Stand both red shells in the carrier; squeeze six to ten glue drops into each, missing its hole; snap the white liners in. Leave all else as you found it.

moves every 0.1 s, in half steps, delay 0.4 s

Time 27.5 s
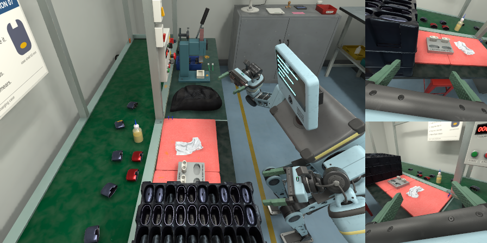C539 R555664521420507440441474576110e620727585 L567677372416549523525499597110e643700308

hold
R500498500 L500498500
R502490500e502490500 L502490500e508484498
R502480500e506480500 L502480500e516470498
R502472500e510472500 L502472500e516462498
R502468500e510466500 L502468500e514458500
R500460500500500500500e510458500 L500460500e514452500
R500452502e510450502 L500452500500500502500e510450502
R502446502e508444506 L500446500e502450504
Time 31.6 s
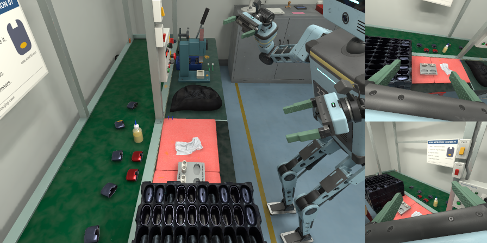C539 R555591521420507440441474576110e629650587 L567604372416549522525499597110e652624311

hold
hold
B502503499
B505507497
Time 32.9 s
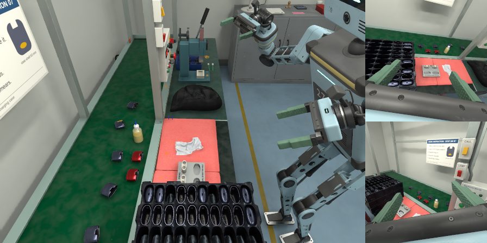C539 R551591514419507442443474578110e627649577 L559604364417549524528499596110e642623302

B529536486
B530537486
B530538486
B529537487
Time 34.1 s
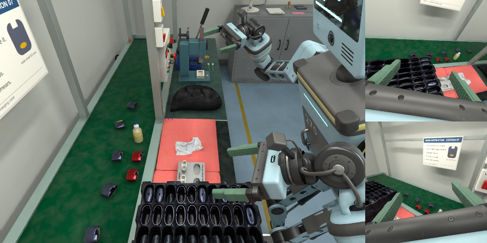C539 R526591480413507452452474584110e609649535 L517604331420550534539499592110e593623259

B511515495
B508511496
B505506497
hold
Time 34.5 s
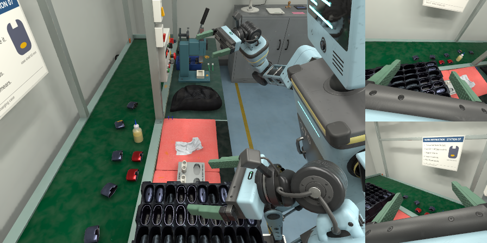C539 R519591472411507455454474585110e604649524 L506604323421550536541499591110e580623249

hold
hold
hold
hold
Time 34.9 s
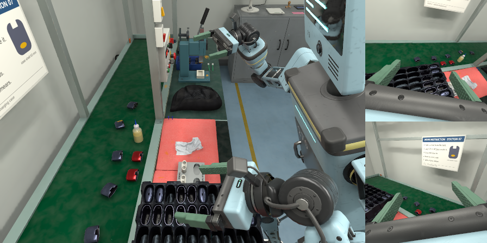C539 R516591468411507456456474586110e602649520 L501604319422550538543499590110e574623245

hold
hold
hold
E498510
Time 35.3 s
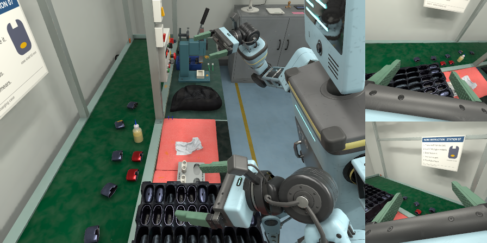C539 R516591469411507456456474586110e602649520 L501604320422549537543499590110e574623245

E492535
E485567
E480593
E478600
E481586
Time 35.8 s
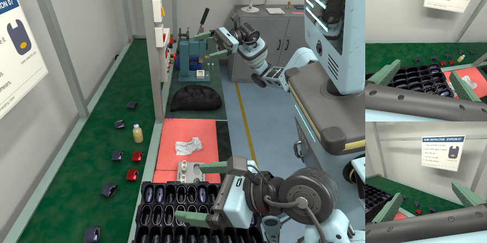C539 R516591469411507456456474586110e602649520 L501604320422549537543499590110e574623245

E488555
hold
hold
hold
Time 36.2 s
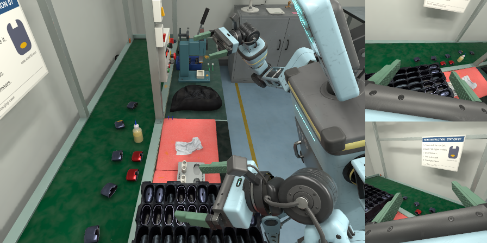C539 R516591469411507456456474586110e602649520 L501604320422549537543499590110e574623245

hold
hold
hold
R477510508502500508470
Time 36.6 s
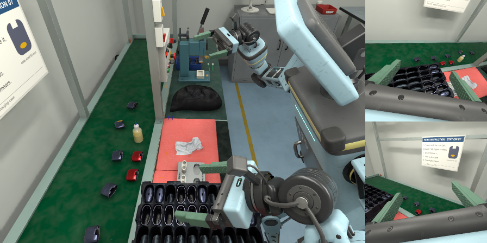C539 R516591469411507456456474586110e602649520 L501604320422549537543499590110e574623245

R452522514504496513500
R426538509501490518500
R407548495493484521500
R403550473479478521500e445568437
R404546454466472520500e427576412
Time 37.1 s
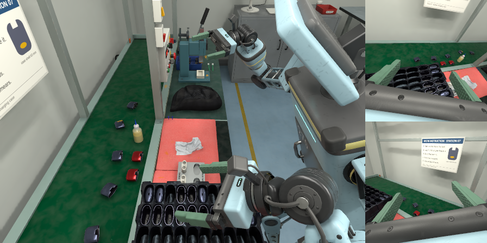C539 R513592470411504456456471585103e601651519 L501604320422549537543499590110e574623245

R406538446453472517500e419576390
R405530444441476512500e416568366
R401528451431484505500
R398532462427492500500
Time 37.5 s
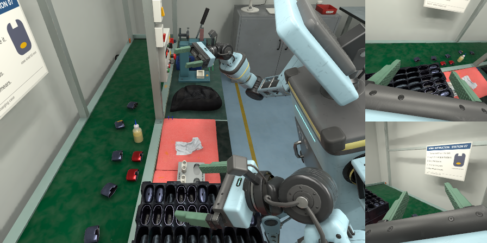C539 R493602466419486444448473581080e594662510 L501604320422550537543499590110e574623245

R396548471430500489500
R396560479438508478500
R404576483448514471500
R412588481457516466500
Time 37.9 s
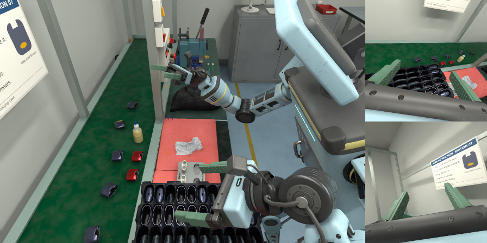C539 R475608456429457444437500578080e576677482 L501604320422549537543499591110e574623245

R423596476467518464500
R437594474477516463500
R457572479487512470500e493486571
R476548488495508481500e491474600
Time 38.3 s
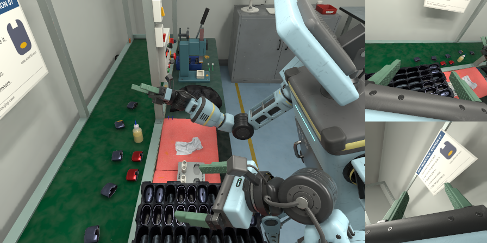C539 R450623449419448473446549569080e566679456 L501604320422550537543499590110e574623245

R483546490497506482500e488470582
R481552485498506480500e485470550
R479570469501506473500e480470531
R479584456505506465500
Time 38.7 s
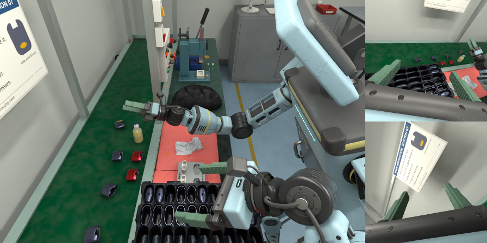C539 R439638443407465487465568564080e564678456 L501604320422550537543499590110e574623245

R484604444511504457500
R495612437520502453500
R508614431530498450500
R522610431538494450500
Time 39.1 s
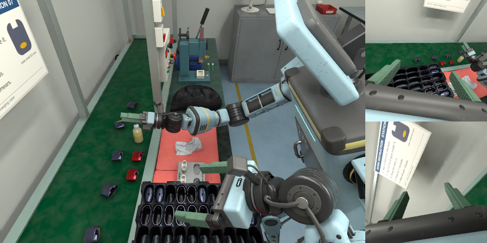C539 R434653437402483493483574565080e561671468 L501604320422549537543499590110e574623245

R538608435548488449500
R549600445554484449500
R558590463559480450500
R561574479556478455500
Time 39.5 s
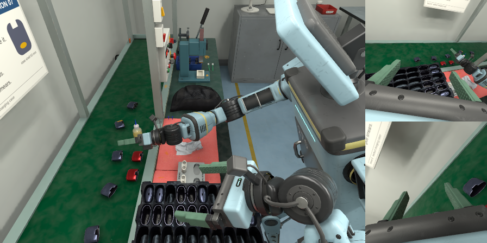C539 R434677423402519494508562578080e554664468 L501604320422550537543499590110e574623245

R550552494545482467500
R534532503529488479500
R515514502514496490500
hold
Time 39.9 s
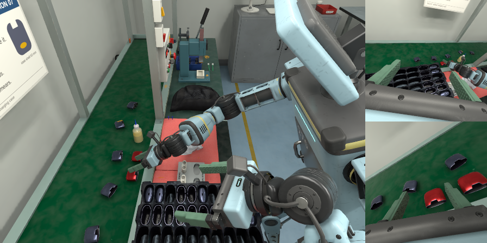C539 R445698414416554499512519597080e549658466 L501604320422549537543499590110e574623245

R499500498
hold
R498504499498498501500
R489514497
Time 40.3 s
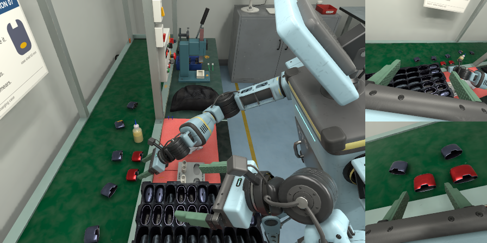C539 R451704414423564505506499600080e547656466 L501604320422549537543499590110e574623245

R478526496498498499493
R468534497
R465534500500498500500
R471526500
R482516501
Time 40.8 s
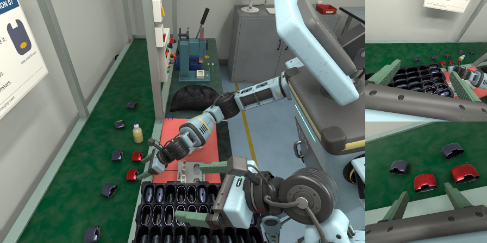C539 R450705414423564504505500600080e547656465 L501604320422549537543499590110e574623245

hold
hold
R500500500
hold
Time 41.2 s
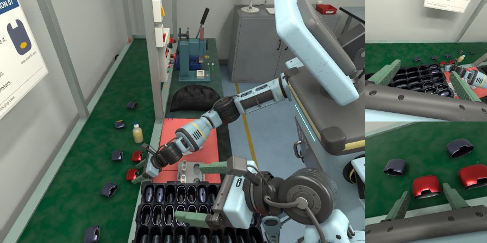C539 R443712413424565503504501600073e545656456 L501604320422550537543499590110e574623245

hold
R500500500500500500485
hold
hold
hold
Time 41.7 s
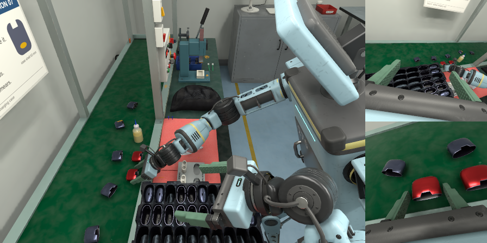C539 R442713413424564503504501600073e545656455 L501604320422549537543499590110e574623245

R502496499
R504486499500500500497
R508472500498502501500
R514456498494504500500
R524448497485514500500
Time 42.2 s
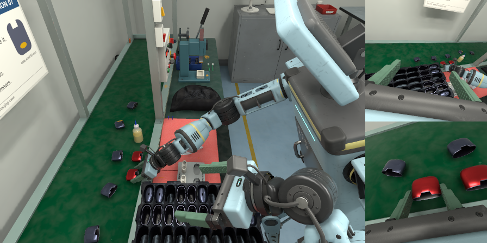C539 R442713413424564503504501600061e545656455 L501604320422549537543499590110e574623245

R538452494469528500500
R549462488454540498500
R555468489446548499500
R556470486442552500500
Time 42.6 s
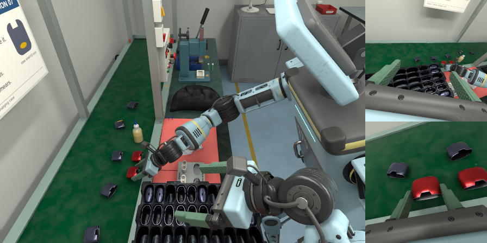C539 R444707413424565502506503600061e545655459 L501604320422549538543499590110e574623245

R558472486441554498500
R558470486441556498500
R558472486442556500500
R560474485442558500500
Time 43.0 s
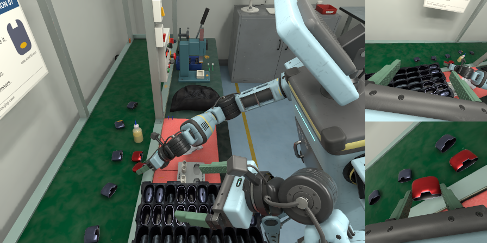C539 R455698411425566503532533589061e550659465 L501604320422549538543499590110e574623245

R560474485442558500500
R560480485442558500500
R558492486444558499500
R558500484444558499500
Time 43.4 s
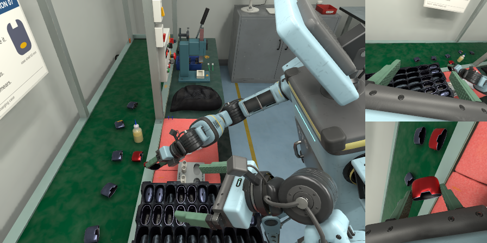C539 R468691408427569503562564546061e557668465 L501604320422549538543499590110e574623245

R560506485444560499500
R560510485444560499500
R558510486446560499500
R558510486446560501500
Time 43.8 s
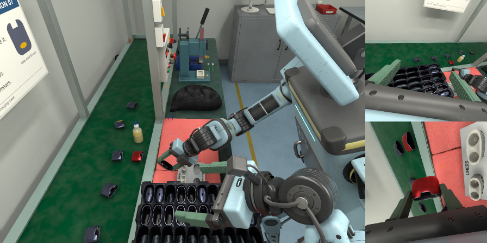C539 R481687405430571504570570485061e566678458 L501604320422549537543499590110e574623245

R560510485446560501500
R560512485448560500500
R556512486452558499500e569516443
R547518489460548499500e558510463
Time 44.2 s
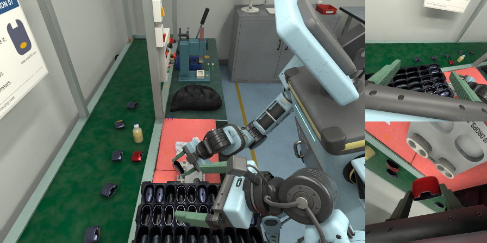C539 R494688402433574504551550430061e579688446 L501604320422549537543499590110e574623245

R531528493471534500500e540508493
R517530495484520500500e522506512
R508528498494508500500e510504514
R502518499
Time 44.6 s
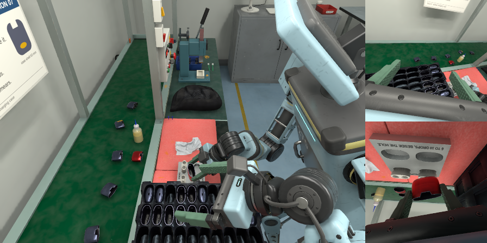C539 R507691399435576504511515402061e595693433 L501604320422549537543499590110e574623245

hold
R500502500
hold
hold
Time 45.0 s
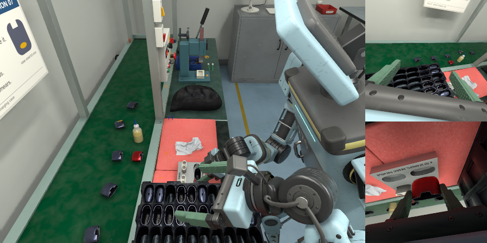C539 R511696398436576504494500400061e601695433 L501604320422549537543499590110e574623245

R498504501
R498512501
R498520501501500498500
R499524502
R499526502
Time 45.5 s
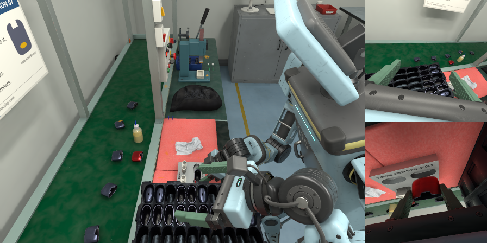C539 R512698398436577504494500400061e602695434 L501604320422549537543499590110e574623245

R500526500
R500518500
R500512500
R500508500
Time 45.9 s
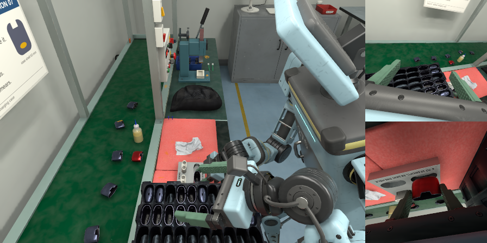C539 R511701398437577504494501400061e603695435 L501604320422549537543499590110e574623245

hold
hold
R500500500500500500510
hold
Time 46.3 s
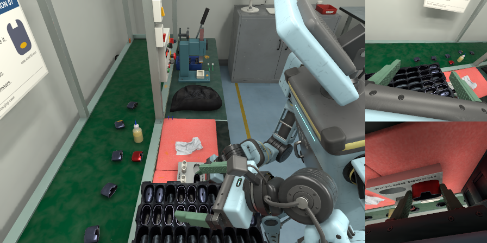C539 R511706398437577504494501400061e604695435 L501604320422549537543499590110e574623245

hold
hold
R502494499
R506484500
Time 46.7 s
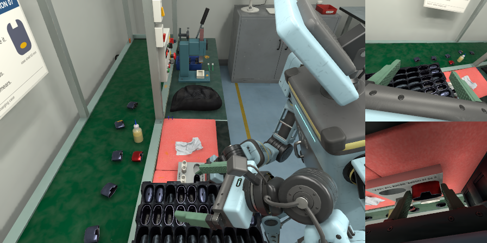C539 R511706398437577504494501400070e604696436 L501604320422549537543499590110e574623245

R510470499500498500500
R515456500502496499500
R506450507510488499509
R490456515523472500500
R470464525535458500500e437492551
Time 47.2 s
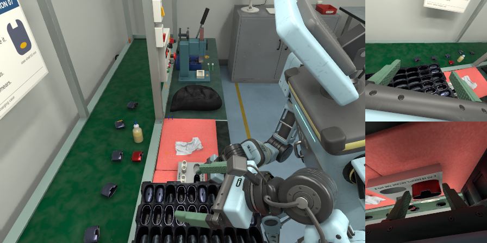C539 R512704398436577504494501400071e604695435 L501604320422549537543499590110e574623245

R453474534546446502500e424484571
R444478539552440500500
R442478539554438499500
R442478539556438501500
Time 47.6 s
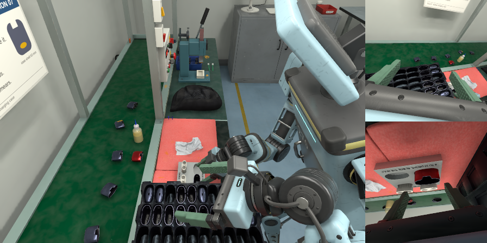C539 R512695400436577504505509401080e600695437 L501604320422549537543499590110e574623245

R444478539556440501500
R444482539554440501500
R442490539556440501500
R445502540558442500500
